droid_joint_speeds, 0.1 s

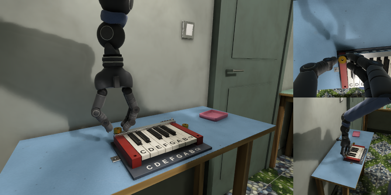R joints 114 7 119 109 53 13 -25, 547 -695 873, -1 0 -100, -100 -1 1, 27, tips 0 -25 177, 15 24 178, -15 24 178. Torso joints 664. Base. Camera 608 -241 1047, -33 -92 -20, -94 34 -1

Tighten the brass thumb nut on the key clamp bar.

[-0.16, -0.07, -0.16, -0.03, 0.28, -0.07, -1.82, 0.83, 0.000, 0.000, 0.000, 0.000, 0.000, 0.000, 0.000, 0.000, 0.000, 0.000, 0.000, 0.000, 0.00]
